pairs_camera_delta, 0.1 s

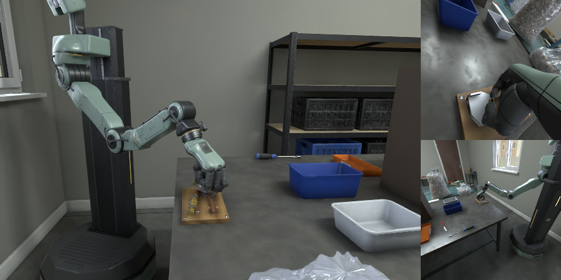R -6 159 809, -9 96 28, 74 25 -62, 5, tips 22 39 128, 24 73 130, 8 52 86, -13 48 77. Base. Camera 361, 1 -98 -22

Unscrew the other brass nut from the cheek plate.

position x=-1 y=+0 z=+0 rotation rx=-2.1 ry=+19.1 rz=+6.1 thumb thumb_x=+0 thumb_y=+0 thumb_z=+0 index index_x=+0 index_y=+0 index_z=+0 middle middle_x=+0 middle_y=+0 middle_z=+2 ring ring_x=+0 ring_y=+0 ring_z=+2 | base forward=+0 left=+0 turn_left=+0.0
